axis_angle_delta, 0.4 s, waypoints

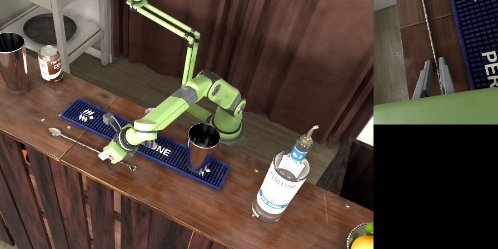R 523 -178 3, 11 -56 -82, -98 -19 0, 16. Camera 1034 332 952, -61 -30 -74, -56 82 13

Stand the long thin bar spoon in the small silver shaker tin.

position: 0.1 -0.1 -0.2; rotation: -0.32 -0.73 0.60 0.1; gripper: 0.0
